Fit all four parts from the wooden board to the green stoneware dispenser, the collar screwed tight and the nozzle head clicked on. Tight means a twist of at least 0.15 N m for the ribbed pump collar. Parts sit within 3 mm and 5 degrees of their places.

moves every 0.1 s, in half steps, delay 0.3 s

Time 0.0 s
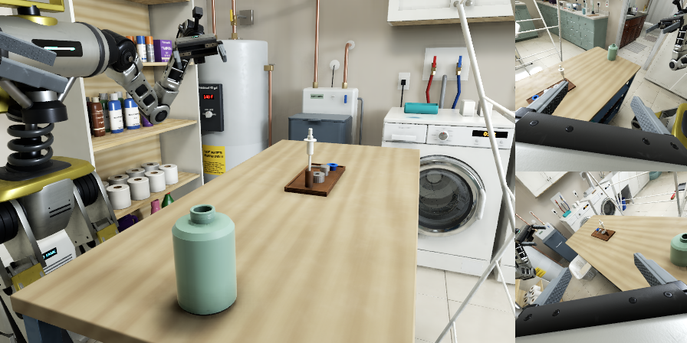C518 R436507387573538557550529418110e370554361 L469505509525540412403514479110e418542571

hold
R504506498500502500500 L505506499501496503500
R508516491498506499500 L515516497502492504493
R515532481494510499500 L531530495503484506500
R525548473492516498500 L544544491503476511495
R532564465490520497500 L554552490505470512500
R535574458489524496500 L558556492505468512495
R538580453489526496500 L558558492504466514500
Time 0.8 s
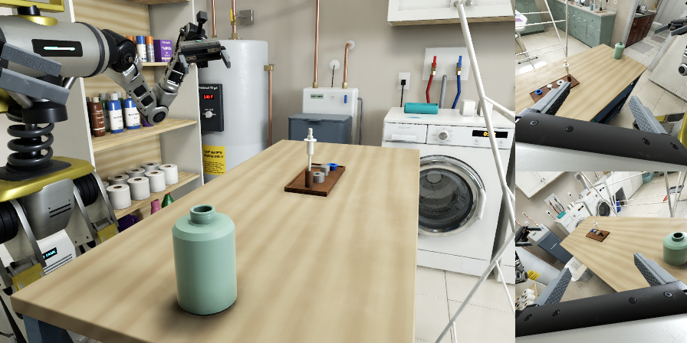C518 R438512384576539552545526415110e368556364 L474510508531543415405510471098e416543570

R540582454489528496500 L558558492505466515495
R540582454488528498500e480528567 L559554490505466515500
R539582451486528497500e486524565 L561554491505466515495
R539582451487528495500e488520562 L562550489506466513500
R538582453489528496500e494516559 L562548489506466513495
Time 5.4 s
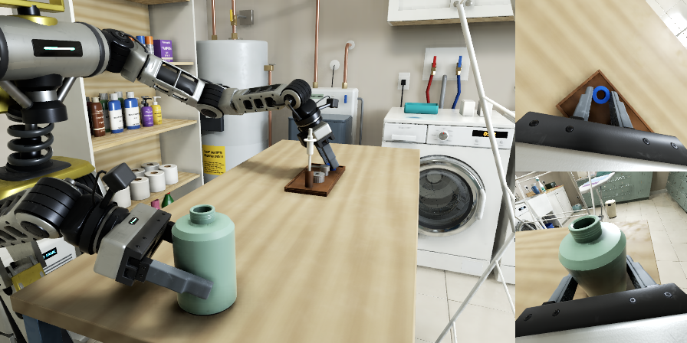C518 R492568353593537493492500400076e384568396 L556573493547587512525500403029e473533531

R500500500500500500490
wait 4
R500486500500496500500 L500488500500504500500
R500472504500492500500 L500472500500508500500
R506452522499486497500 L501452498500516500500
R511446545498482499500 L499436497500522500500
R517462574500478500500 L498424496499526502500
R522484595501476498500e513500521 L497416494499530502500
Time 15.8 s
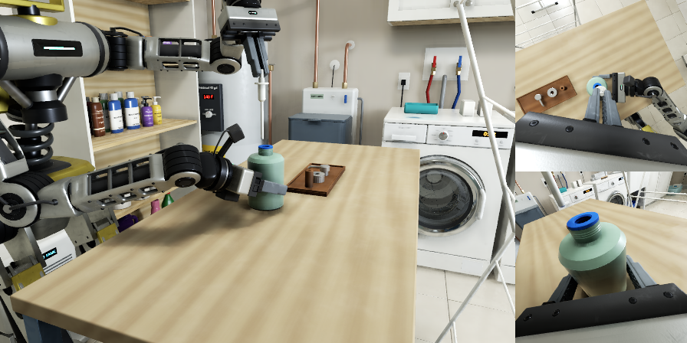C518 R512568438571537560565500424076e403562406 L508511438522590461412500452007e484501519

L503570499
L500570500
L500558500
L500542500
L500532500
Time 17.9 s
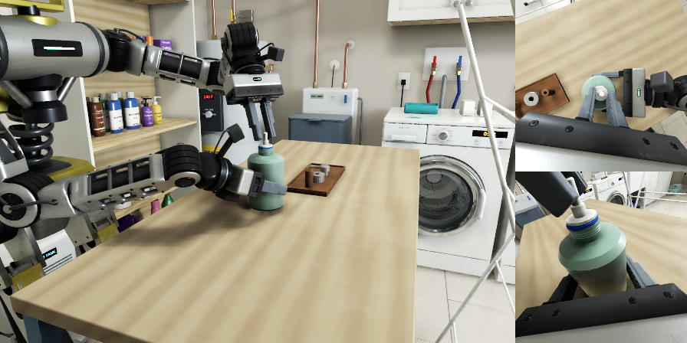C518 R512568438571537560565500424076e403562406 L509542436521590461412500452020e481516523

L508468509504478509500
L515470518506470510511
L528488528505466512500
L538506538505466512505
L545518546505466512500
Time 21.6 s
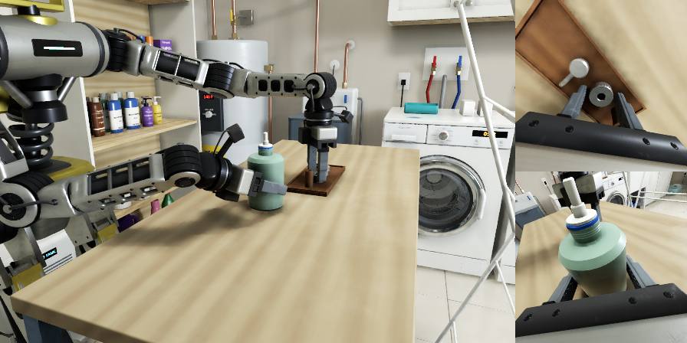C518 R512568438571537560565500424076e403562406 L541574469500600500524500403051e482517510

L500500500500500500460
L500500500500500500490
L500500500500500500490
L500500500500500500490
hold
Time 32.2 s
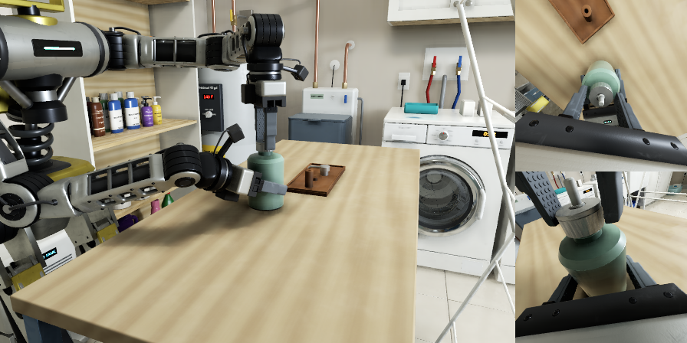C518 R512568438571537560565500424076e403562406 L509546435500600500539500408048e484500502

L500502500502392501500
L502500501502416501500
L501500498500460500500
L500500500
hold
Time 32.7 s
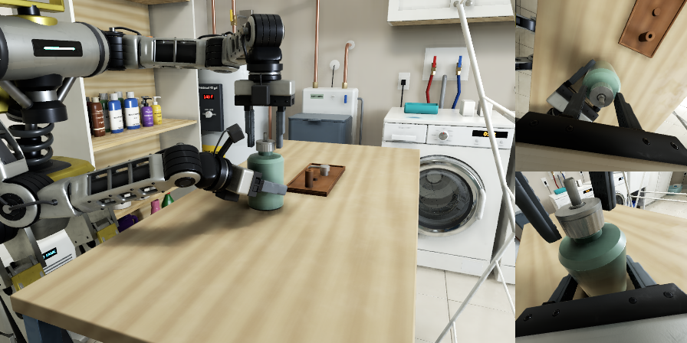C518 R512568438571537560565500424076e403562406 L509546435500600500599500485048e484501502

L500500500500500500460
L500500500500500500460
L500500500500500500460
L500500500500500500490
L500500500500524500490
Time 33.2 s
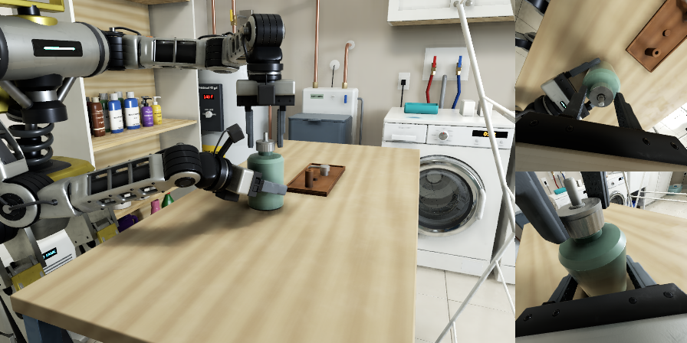C518 R512568438571537560565500424076e403562406 L509546435500600500600500503047e484501502

L500500500500568500490
L500500500500600500500
L500500500500608500500
L500500500500608500500
L500500500500608500500
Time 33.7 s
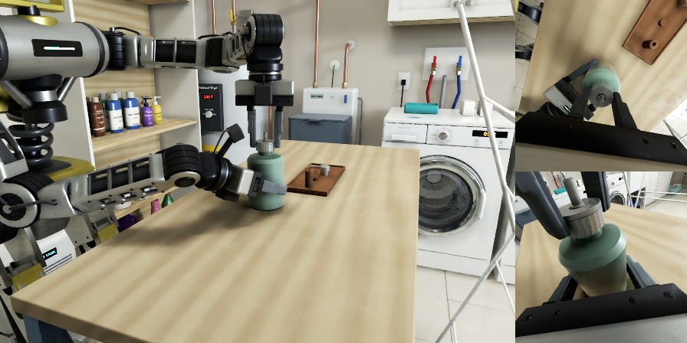C518 R512568438571537560565500424076e403562406 L509546435500600500598500480038e484500502

L500500500500608500500
L501500498500608500500
L501500498500608500500
L501500498498608499500
L501500498497610501500
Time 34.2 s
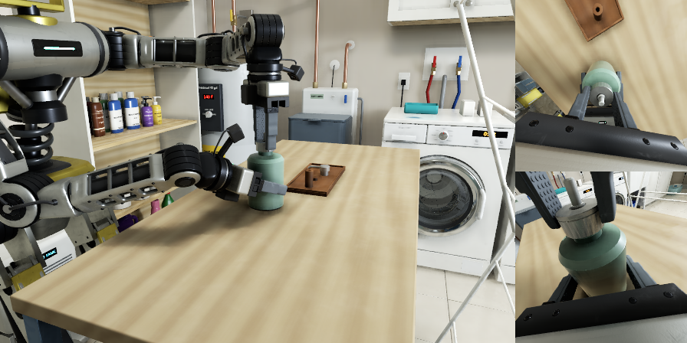C518 R512568438571537560565500424076e403562406 L509547435500600500533500406038e484500502

L501500498499610502500
L501500498500608500500
L501500498498608499500
L501500498497608501500
L501500498499608502500
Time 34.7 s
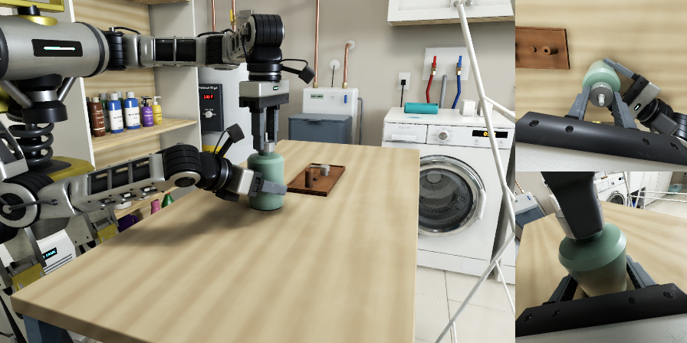C518 R512568438571537560565500424076e403562406 L509547435500600501436500423038e484499502

L501500498500608500500
L499500497499610502500
L499500497499610502500
L499500497499608502500
L499500497499608502500
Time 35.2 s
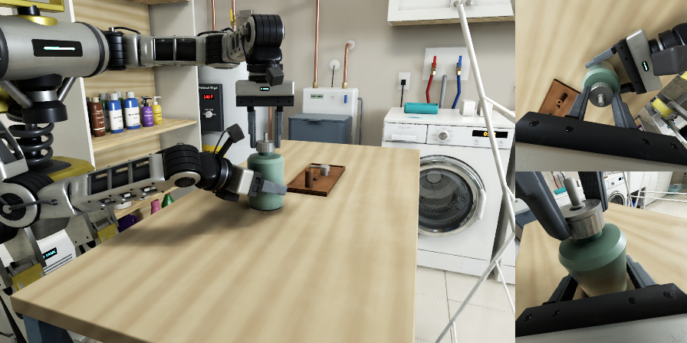C518 R512568438571537560565500424076e403562406 L509547435500600501401500515038e484498503

L498500499499608502500
L498500499500608500500
L498500499500610500500
L500500500500610500500
L500500500500608500500
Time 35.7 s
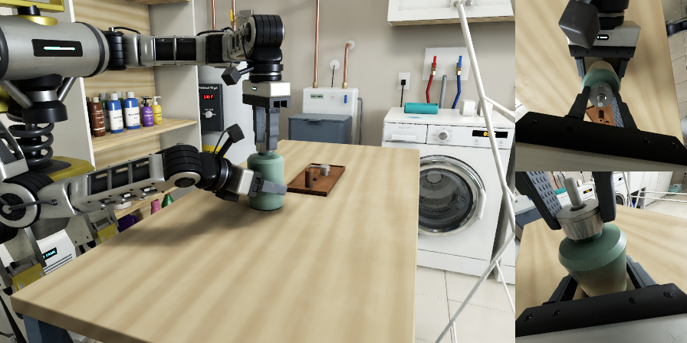C518 R512568438571537560565500424076e403562406 L509547435500600500462500592038e484498503

L500500500500608500500
L500500500500608500500
L500500500500584500500
L500500500500540500500
L500500500500510500500
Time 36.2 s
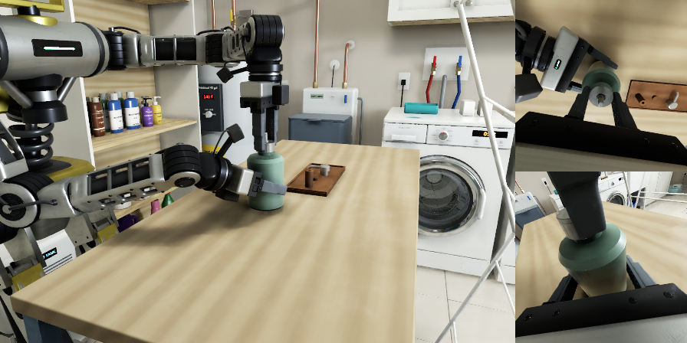C518 R512568438571537560565500424076e402562406 L509547435500600500560500580038e484497503

hold
hold
L500500500500500500515
L500500500500500500510
hold
hold
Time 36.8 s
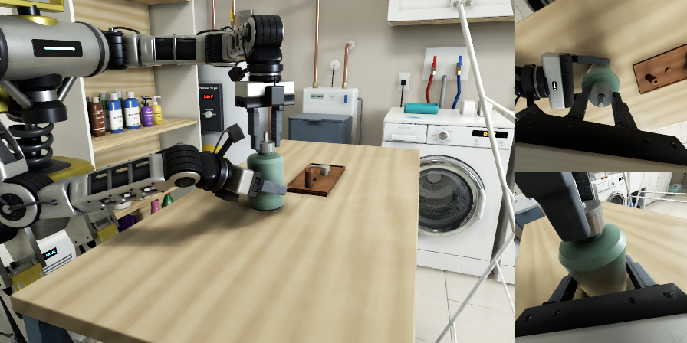C518 R512568438571537560565500424076e403562406 L509547435500600500585500552038e484497503

L500500500500476500500
L500500500500432500500
L500500500500402500500
L500500500500392500500
L500500500500392500500
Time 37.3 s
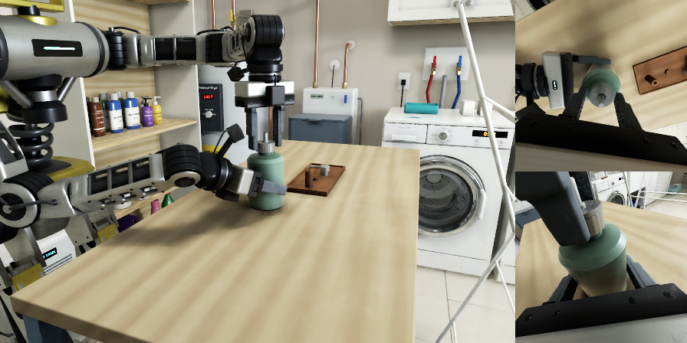C518 R512568438571537560565500424076e403562406 L509547435500600500581500558048e484497503

L500500500500392500500
L500502500500392500500
L500502500500392500500
L500500500500392500500
L500500500500392500500
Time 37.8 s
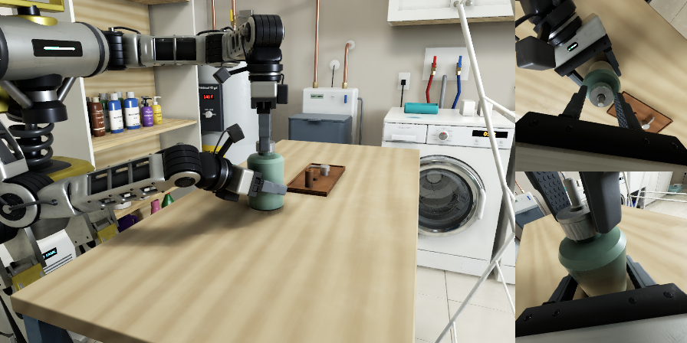C518 R512568438571537560565500424076e403562406 L509547435500600500497500600048e484498503

L500500500500392500500
L500500500500392500500
L500500500500390500500
L500500500500390500500
L500500500500392500500
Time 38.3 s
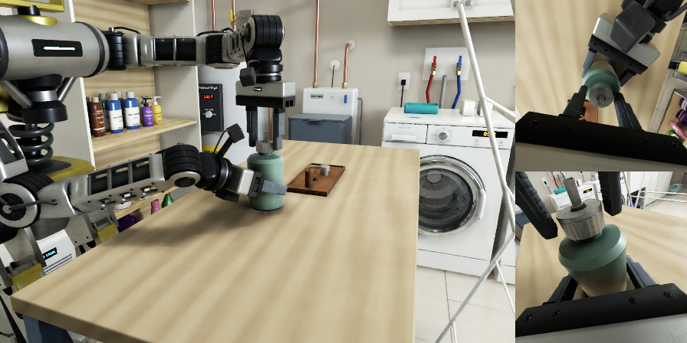C518 R512568438571537560565500424076e403562406 L509547435500600500413500549048e484498502

L500500500500392500500
L500500500500392500500
L503500499500392500500
L503500499500392500500
L500500500500392500500
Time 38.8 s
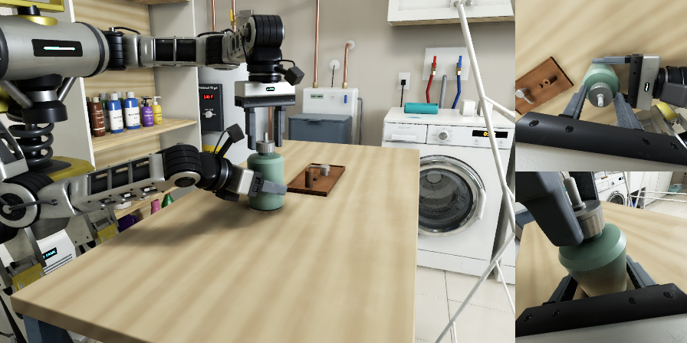C518 R512568438571537560565500424076e403562406 L509547435500600500413500450048e484499502

L500500500500392500500
L500500500500392500500
L500502500502392501500
L500502500502392501500
L500500500500392500500
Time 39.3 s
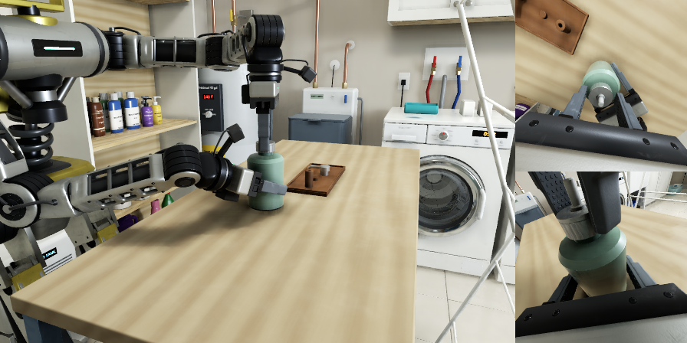C518 R512568438571537560565500424076e403562406 L509547435500600500498500400048e484500502

L500500500500392500500
L500500500500392500500
L500500500500392500500
L500500500502416501500
L500500500502460501500
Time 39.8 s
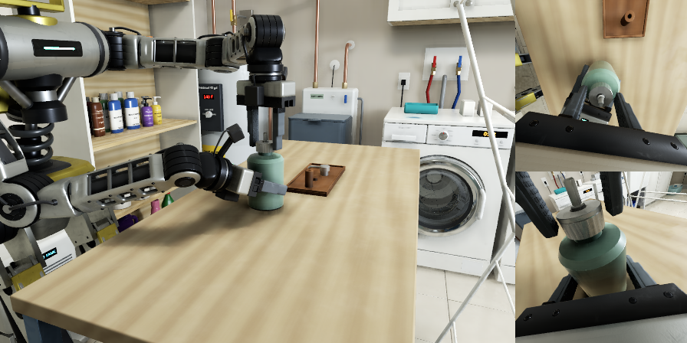C518 R512568438571537560565500424076e403562406 L509547435500600500585500447048e484501502

L500500500500490500500
hold
L500500500500500500460
L500500500500500500460
L500500500500500500462
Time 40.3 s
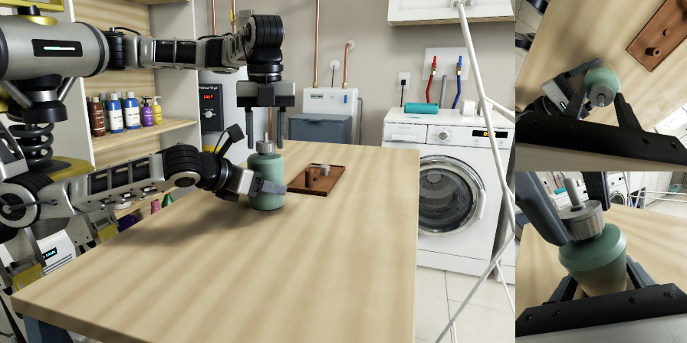C518 R512568438571537560565500424076e403562406 L509547435500600500600500503048e484501502

hold
L500500500500526500500
L500500500500570500500
L500500500500598500500
L500500500500606500500
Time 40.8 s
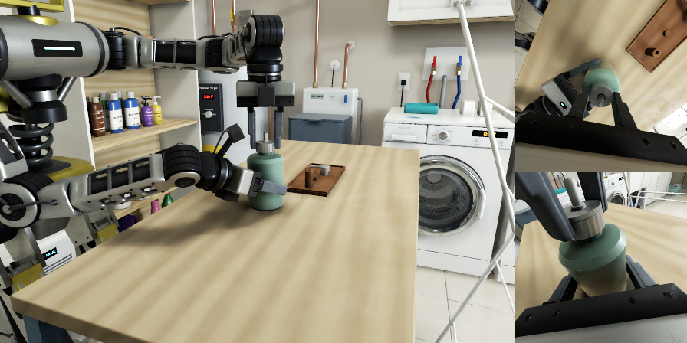C518 R512568438571537560565500424076e403562406 L509547435500600500600500501038e484501502

L500500500500608500500
L500500500500608500500
L501500498500608500500
L501500498500608500500
L501500498500608500500
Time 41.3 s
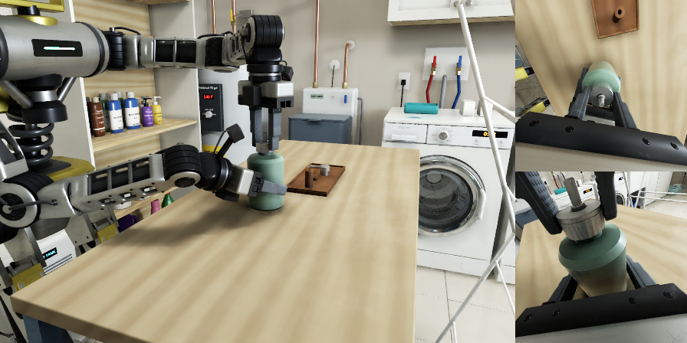C518 R512568438571537560565500424076e403562406 L509547435500600500560500420038e484500502

L501500498499608502500
L501500498499610502500
L501500498498610499500
L501500498498608499500
L501500498498608499500
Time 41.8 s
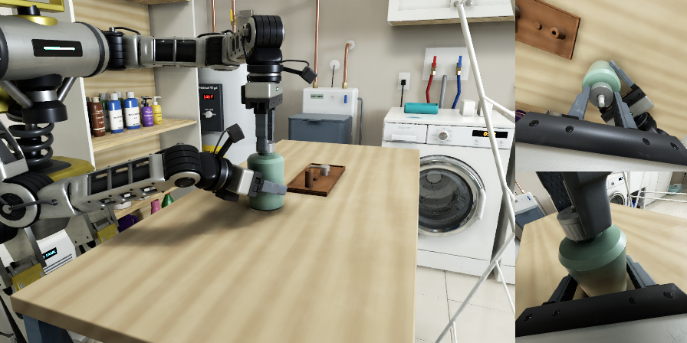C518 R512568438571537560565500424076e403562406 L509547435499600500463500407038e484499502

L501500498500608500500
L501500498500608500500
L501500498499608502500
L501500498499608502500
L499500497500608500500
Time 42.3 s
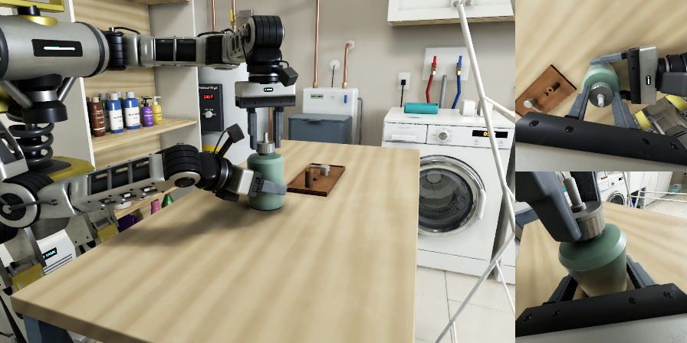C518 R512568438571537560565500424076e403562406 L509547435500600500401500484038e484499503

L499500497500610500500
L501500498499610502500
L500500500499608502500
L498500499500608500500
L498500499500608500500
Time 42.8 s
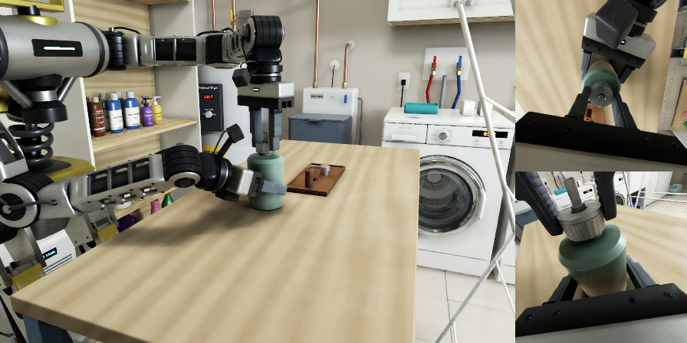C518 R512568438571537560565500424076e402562406 L509547435500600500436500577038e484498502

L498500499500608500500
L500500500500608500500
L500500500500610500500
L500500500500608500500
L500500500500584500500
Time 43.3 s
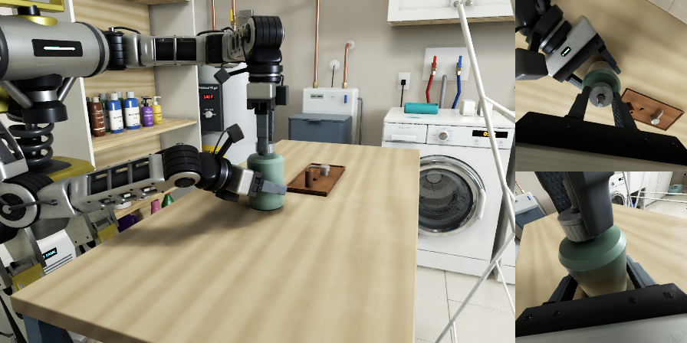C518 R512568438571537560565500424076e402562406 L509547435500600500532500595038e484498503

L500500500500540500500
L500500500500510500500
hold
hold
L500500500500500500515
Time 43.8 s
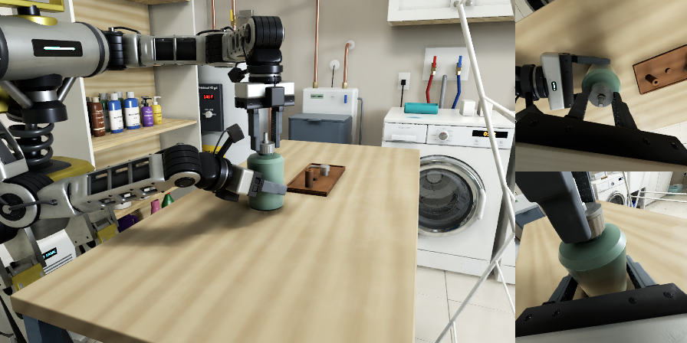C518 R512568438571537560565500424076e402562406 L509547435500600500585500552038e484498503

L500500500500500500510
hold
hold
L500500500500476500500
L500500500500434500500
L500500500500406500500
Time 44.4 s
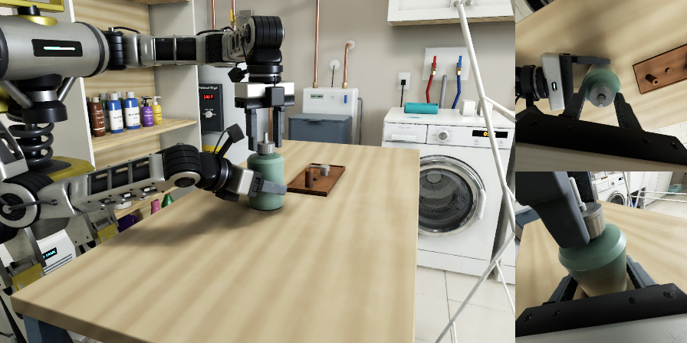C518 R512568438571537560565500424076e403562406 L509547435500600500585500552048e484498503

L500500500500398500500
L500500500500398500500
L500502500500398500500
L500502500500396500500
L500500500500396500500
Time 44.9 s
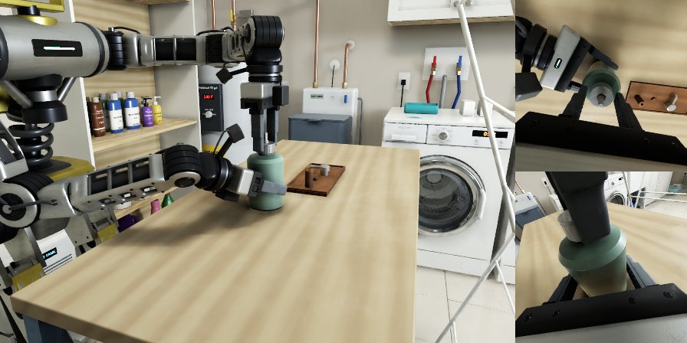C518 R512568438571537560565500424076e403562406 L509547435500600500539500592048e484498503

L500500500500396500500
L500500500500396500500
L500500500500398500500
L500500500500398500500
L500500500500396500500
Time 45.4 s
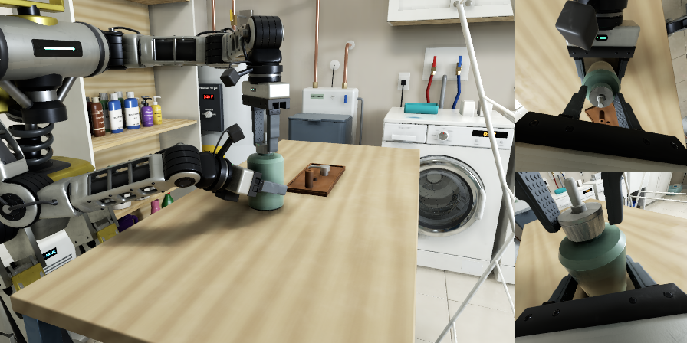C518 R512568438571537560565500424076e403562406 L509547435500600500445500584048e484498503

L500500500500396500500
L500500500500396500500
L502500501500396500500
L503500499500398500500
L500500500500398500500
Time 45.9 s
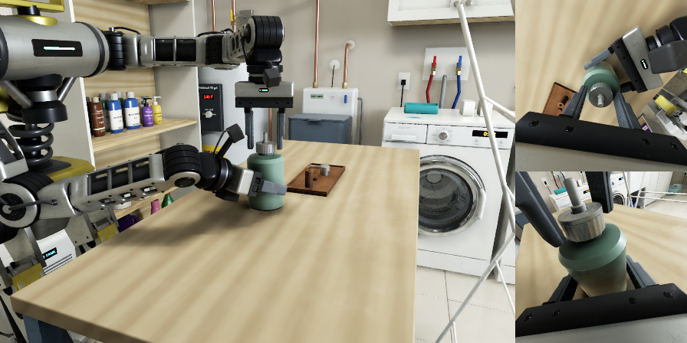C518 R512568438571537560565500424076e403562406 L509547435500600500400500501048e484499502

L500500500500396500500
L502500501501396498500
L500500500501398498500
L498500499500398500500
L500500500500396500500
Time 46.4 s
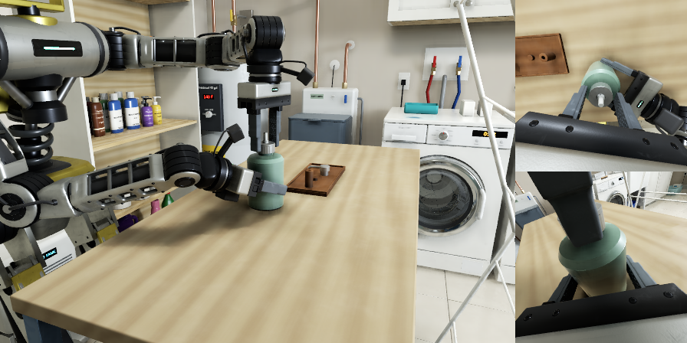C518 R512568438571537560565500424076e403562406 L509547435499600500444500417048e484500502

L500502500500396500500
L500502500500420500500
L500500500500462500500
hold
hold
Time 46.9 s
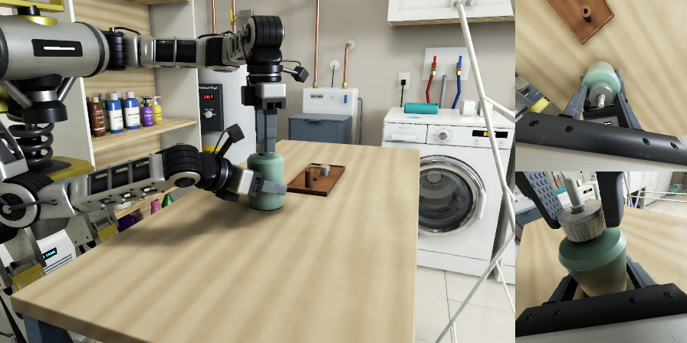C518 R512568438571537560565500424076e403562406 L509547435500600500537500407048e484500502

L500500500500500500460
L500500500500500500460
L500500500500500500460
hold
L501500498500524500500
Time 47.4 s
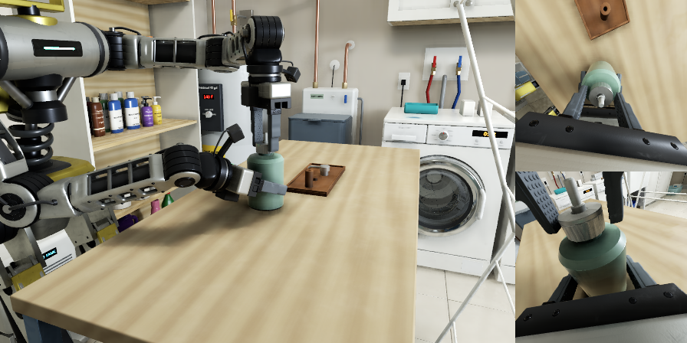C518 R512568438571537560565500424076e403562406 L509547435500600500553500415040e484500502

L501500498500562500500
L501500498500588500500
L500500500500596500500
L500500500500598500500
L501500498500598500500
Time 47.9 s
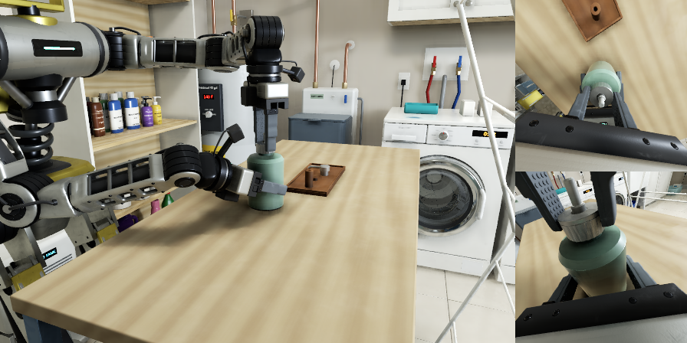C518 R512568438571537560565500424076e403562406 L509547435500600500533500406038e484500502

L501500498500598500500
L501500498500598500500
L501500498500598500500
L501500498500598500500
L501500498500598500500
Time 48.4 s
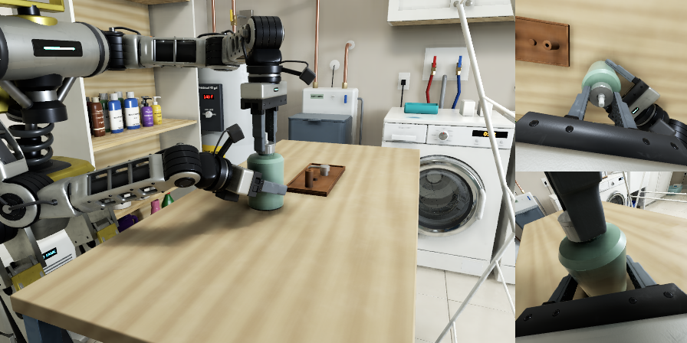C518 R512568438571537560565500424076e403562406 L509547435500600500445500417038e484499503

L501500498500598500500
L501500498500590500500
L501500498500576500500
L501500498500562500500
L501500498500548500500
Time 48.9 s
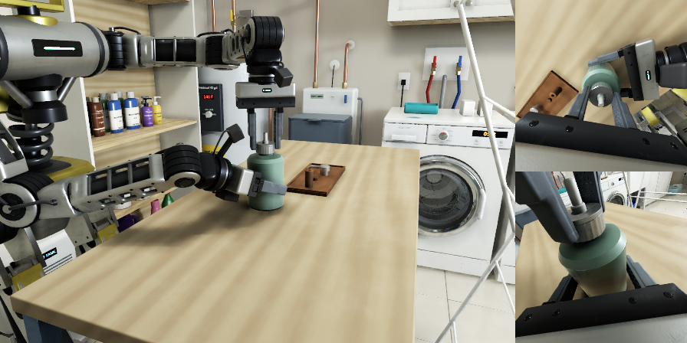C518 R512568438571537560565500424076e402562406 L509547435500600500400500495038e484499503

L500500500500530500500
L502500501500512500500
hold
L502500501500502500500
hold
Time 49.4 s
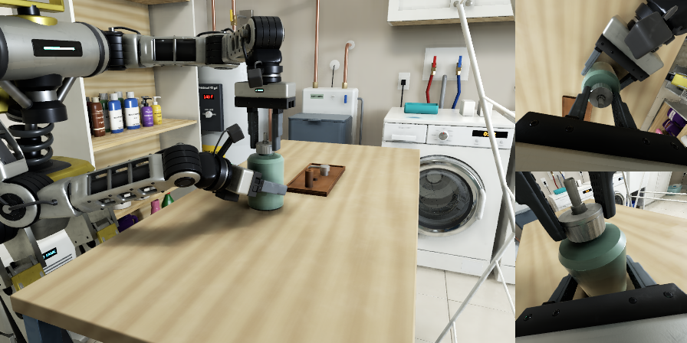C518 R512568438571537560564500423076e402562406 L509547435500600500411500545037e484499502

L502500501500502500514
hold
L500498500
hold
L500494500498496499500
L500482500496490500500
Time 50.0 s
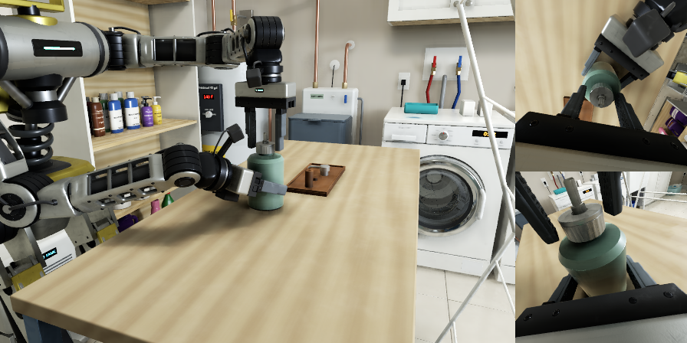C518 R512568438571537560564500423076e402562406 L509547435500600500412500547051e484498502

L502468501494480499500
L502458501492472498500
L507456504492468498500
L513466510490468497500
L518480517491468495503
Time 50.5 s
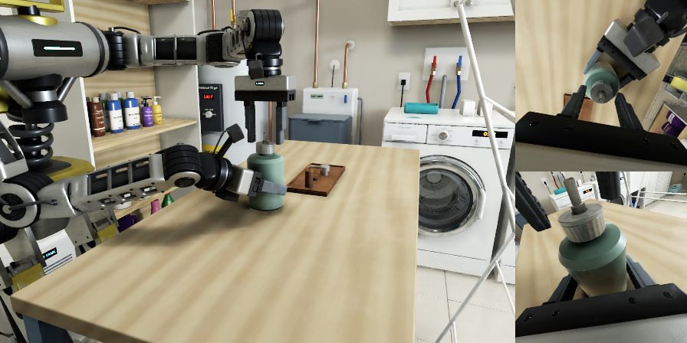C518 R512568438571537560564500424076e402562406 L509543435501600497408502539051e484497504

L523492525491466495500
L527504529490466497494
L532518537490468497500
L534524540490468497500
L534526540490466497500
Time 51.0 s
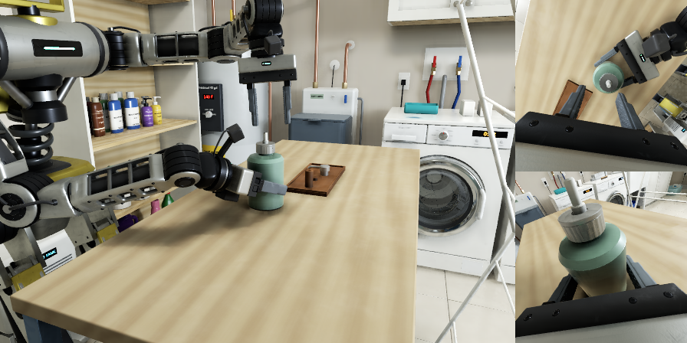C518 R512568438571537560565500424076e403562406 L513536439507599490401508509054e485494511

L535526539489466496500
L536526541490468497500
L536526541490468497503
L536526541491466495500
L536526541491466495494
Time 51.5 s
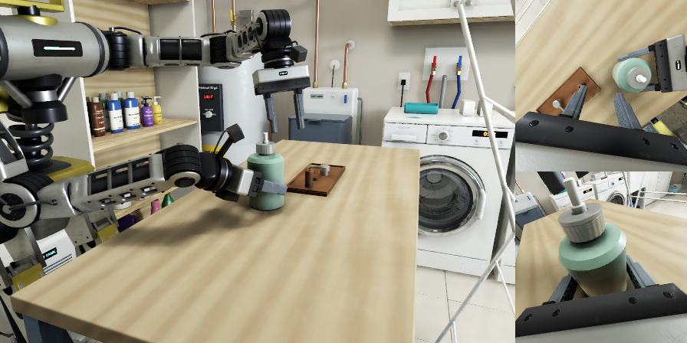C518 R512568438571537560565500424076e402562406 L523542449514598483403510476049e484499523

L536526541490468497500
L536524541490468497500
L535524543490466497500
L535524543490466494500
L535526543490468494500
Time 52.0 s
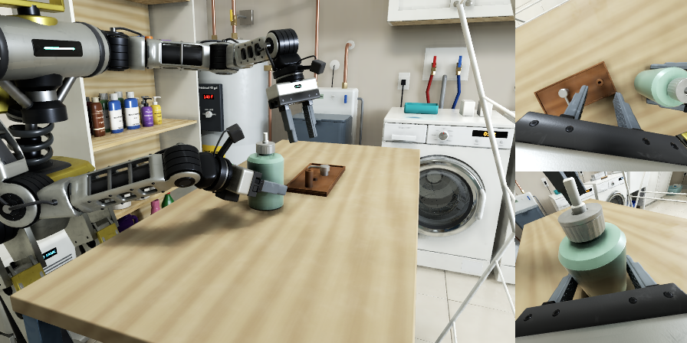C518 R512568438571537560565500424076e402562406 L533549461523595480416509446046e482503532

L536526541491468495497
L536526541490466497500
L533528539490466497500
L528532536490468497500
L520532525491472495500
